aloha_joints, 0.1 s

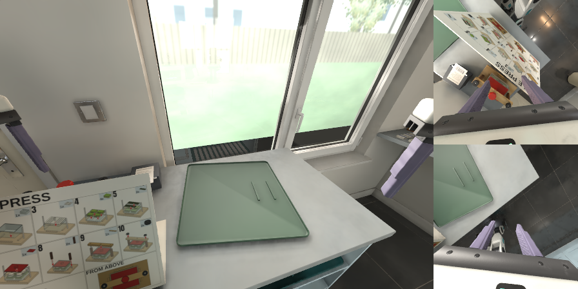R joints 125 70 -92 108 -67 115 72, 361 -355 305, 0 1 -100, -48 -88 -1, 60. L joints 133 75 -104 96 -76 115 -90, 384 448 299, 1 1 -100, -92 38 -1, 90. Torso joints 393. Base. Camera 160 3 527, 86 3 -50, 3 -100 0
[2.313, 1.301, -1.813, 1.674, -1.329, 2.013, -1.563, 0.70, 2.185, 1.223, -1.604, 1.888, -1.171, 2.006, 1.250, 0.47, 0.393, 0.000, 0.000, 0.000]

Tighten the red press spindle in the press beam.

[2.369, 1.325, -1.869, 1.730, -1.294, 2.008, -1.526, 0.70, 2.182, 1.225, -1.606, 1.891, -1.174, 2.002, 1.250, 0.47, 0.395, 0.000, 0.000, 0.000]
